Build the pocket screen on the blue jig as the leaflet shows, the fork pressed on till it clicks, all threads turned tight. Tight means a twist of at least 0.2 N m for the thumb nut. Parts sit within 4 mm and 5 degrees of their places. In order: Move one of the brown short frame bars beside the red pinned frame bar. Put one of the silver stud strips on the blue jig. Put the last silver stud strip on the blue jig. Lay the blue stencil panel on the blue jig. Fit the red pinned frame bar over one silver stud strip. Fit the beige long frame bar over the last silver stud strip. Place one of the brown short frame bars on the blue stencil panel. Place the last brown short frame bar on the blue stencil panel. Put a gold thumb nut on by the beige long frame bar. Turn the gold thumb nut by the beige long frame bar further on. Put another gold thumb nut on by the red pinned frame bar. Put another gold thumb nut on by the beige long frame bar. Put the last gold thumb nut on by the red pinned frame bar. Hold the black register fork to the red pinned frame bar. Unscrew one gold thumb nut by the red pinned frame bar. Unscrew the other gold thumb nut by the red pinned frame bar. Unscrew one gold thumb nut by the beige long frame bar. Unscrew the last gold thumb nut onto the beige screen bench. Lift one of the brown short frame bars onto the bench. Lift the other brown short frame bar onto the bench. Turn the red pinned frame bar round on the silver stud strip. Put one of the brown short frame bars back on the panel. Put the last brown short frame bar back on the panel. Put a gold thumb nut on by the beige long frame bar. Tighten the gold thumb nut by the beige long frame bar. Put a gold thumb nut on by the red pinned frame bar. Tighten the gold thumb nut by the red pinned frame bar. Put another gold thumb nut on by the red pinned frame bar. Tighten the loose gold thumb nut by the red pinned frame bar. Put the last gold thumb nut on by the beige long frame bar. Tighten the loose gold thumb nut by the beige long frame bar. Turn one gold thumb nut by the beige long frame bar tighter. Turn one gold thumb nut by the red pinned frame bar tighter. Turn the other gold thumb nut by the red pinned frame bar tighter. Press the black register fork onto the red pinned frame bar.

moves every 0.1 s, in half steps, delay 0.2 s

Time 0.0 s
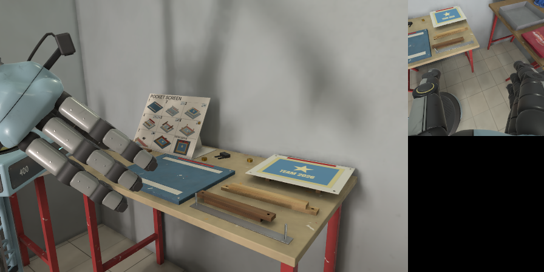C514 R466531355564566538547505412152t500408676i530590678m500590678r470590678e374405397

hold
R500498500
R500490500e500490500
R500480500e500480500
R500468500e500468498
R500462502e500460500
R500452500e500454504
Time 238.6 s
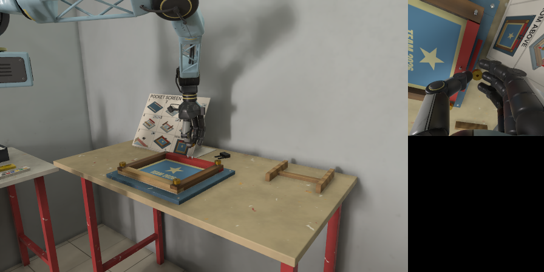C514 R480581557500600505532495595019t500481675i530513676m500523679r470515677e482454452

R400498531504456498500t500505499e496500534
R423502525504470500500i500501500m500491497
R448506516502484500500t500503499m500492498r500501501
R475504507502494500500t500502499i500502501r500502501
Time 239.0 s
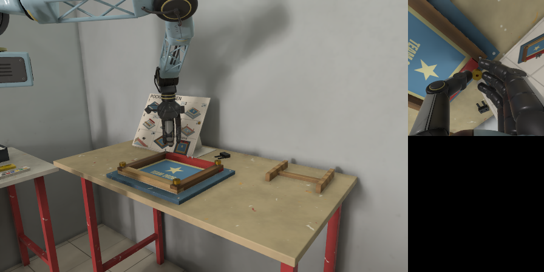C514 R458581564500600508497492600020t500480676i530513676m500523678r470515677e481454459

Ri500502501m500493498
Rt500502499i500502501r500502500
hold
Rm500493498
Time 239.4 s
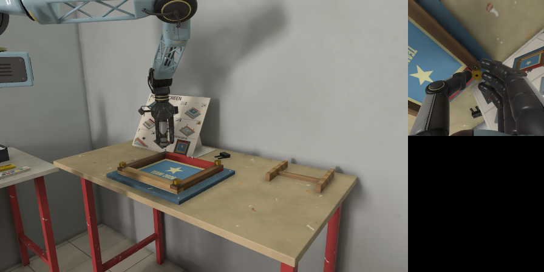C514 R453582565499600509492491599020t500479676i530515677m500523678r470517677e481455462

Rt500505499m500492498r500499500
R500506502i500499500
R502510504500498500500t500506498m500492498
R500512502m500493498
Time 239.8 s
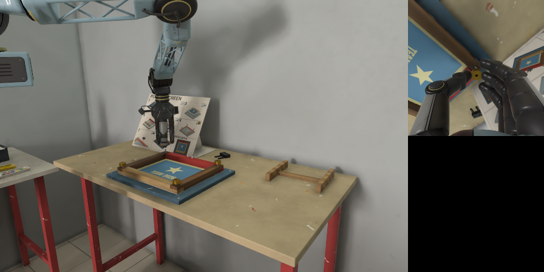C514 R454582565499600509492491599020t500479676i530516677m500522678r470518677e481455462

R500510500t500504499
R498510500t500503499i500501500m500494498r500501500
R500510500t500502499
R500510500i500502500m500495498r500502500
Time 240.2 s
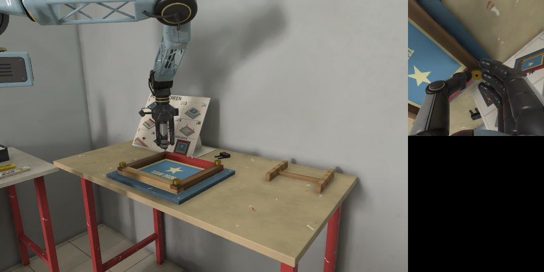C514 R454585566499600509491491599020t500479676i530515677m500522679r470517677e481457463

Rm500495499
R500504500t500504499m500494498
R500504500t500506498i500498500m500493498r500498500
R500506500t500509497i500497499m500491497r500497499
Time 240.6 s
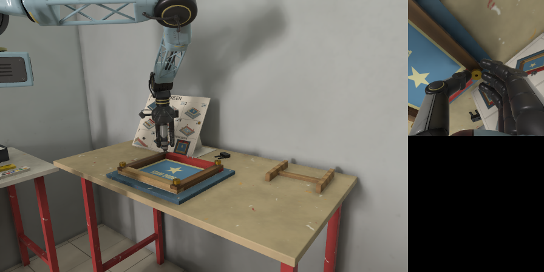C514 R454586566499600509491491599021t500478676i530517677m500522679r470519677e481458463

R500506500
R500506498t500507498m500492498
R500508500t500505498m500493498
R500510500t500504499i500501501r500501501
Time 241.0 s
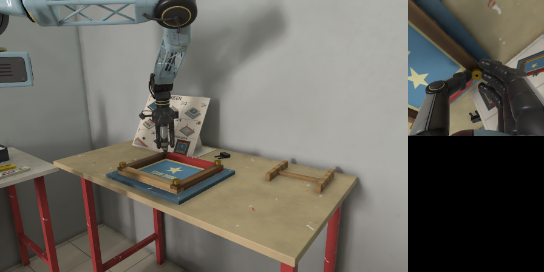C514 R454587566499600509491491599019t500480676i530514677m500522679r470516677e481458464

R500510500t500503499
R500508500m500493498
R500500500t500502499i500501500m500494498r500501500
hold
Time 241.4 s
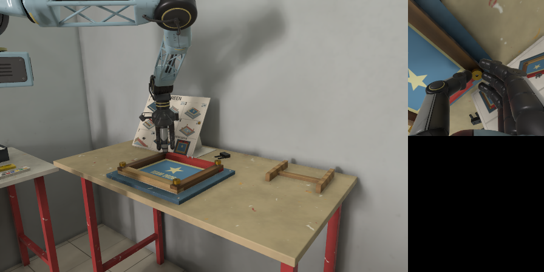C514 R454589566499600509491491599020t500480676i530515677m500523679r470517677e481459464

hold
hold
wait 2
R498498498492520499500m500493498
R498498498486542500500t500506499i500499500m500491498r500498500
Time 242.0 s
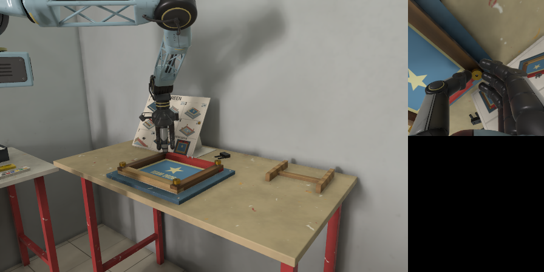C514 R454589566499600509491491599020t500479676i530516677m500522679r470518677e481459464

R498500500488562501500t500510497i500496499m500488496r500496499
R498500500494576499500t500510497m500487496e496502514
R498500498498582500500t500508497i500498499m500490497r500498499
R498500500500584500500t500505498i500501500m500491497r500501500e500508502
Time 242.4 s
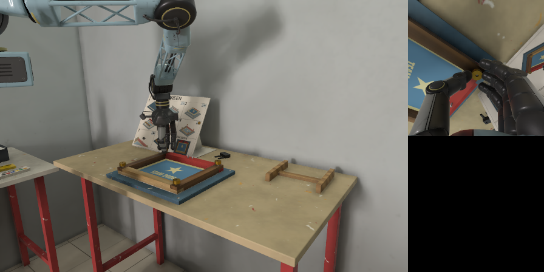C514 R453589566500600503516497599020t500480676i530515677m500523679r470516677e480458469

R500500500500584500500t500502500i500502501r500502501
R500500500500584500500t500502500i500503501m500492498r500503501e500508502
R500500500500586498500t500502499
R498500500500586498500t500502499m500494498e502512498
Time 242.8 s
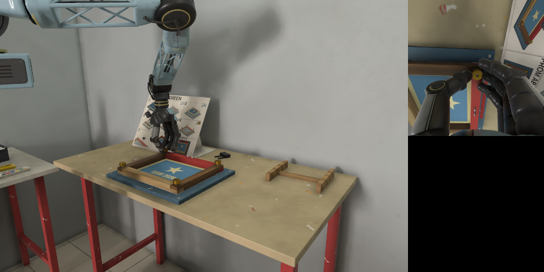C514 R453589566501600502568498573020t500480676i530514677m500523679r470515677e480459469

R500500500500586500500i500502500r500502500
R500502500500588500500i500501500
R500502500500588500500t500504499i500499500m500492498r500500501
R500500502500586498500t500507498m500492498r500498500e500510500
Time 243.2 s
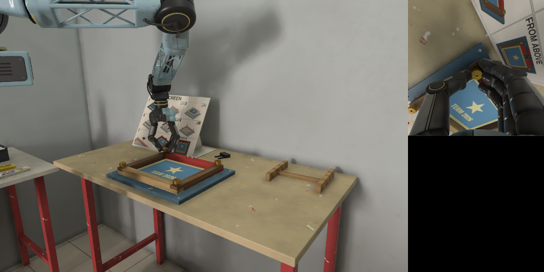C514 R453589566502600500598498521021t500479676i530516677m500523679r470517677e480461469

R500500500500586498500t500509496i500497499m500491497r500496499
R500500500500588498500t500509497m500492498r500497499
R502500500500590500500t500507498i500499500m500493498r500499500e502510498
R502500500500590500500t500506498r500501500
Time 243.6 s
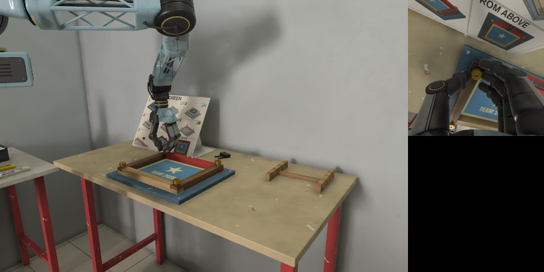C514 R453589566502600499592498461020t500479676i530515677m500522678r470517677e480463470

R502500500500590500500t500505498i500501500e503514494
R502500500500588498500t500505498i500501500m500494498
R502500500500562498500r500501500
R502498500500528500500m500493498
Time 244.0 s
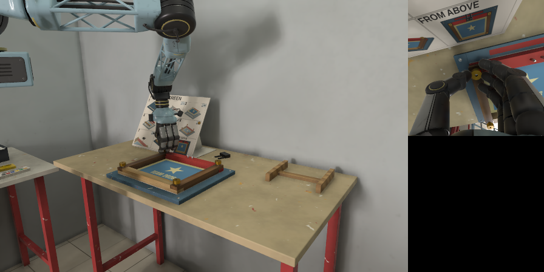C514 R453589566501600498551498414020t500479676i530514677m500522679r470516677e480465469

Rt500508498i500499500m500492498r500499500
hold
Rt500509498
Rt500505498m500495498
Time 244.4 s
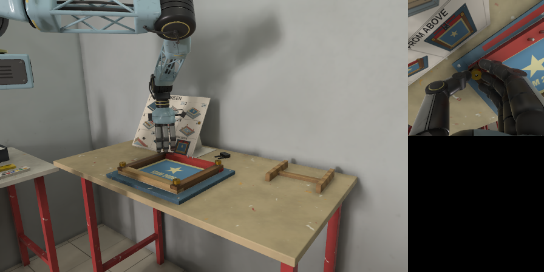C514 R453589566500600498525498403020t500478676i530515677m500522679r470517677e480466469

Rt500501500i500501500m500499500r500501500
Rt500499500m500500499
Rt500499500i500502500m500501500r500502500
Rt500499500i500502500r500502500
Rt500499499i500502500m500501500r500503500
Rt500496499i500505500m500504500r500505500
Rt500492499i500510501m500506500r500508501
Ri500510501m500504500r500508501
